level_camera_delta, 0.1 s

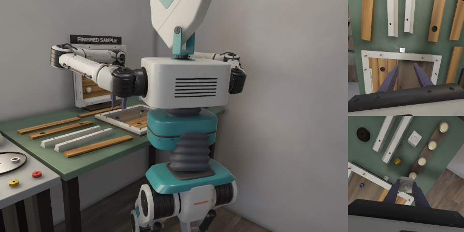R 56 360 1540, 0 100 1, 96 0 -27, 41. L -275 369 1291, 0 100 0, -90 0 44, 56. Base. Camera 476, 2 30 95, 100 -6 0

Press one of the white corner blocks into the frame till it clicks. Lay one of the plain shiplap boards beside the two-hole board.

R501499456499516500492 L448497488500504500500 B500500500
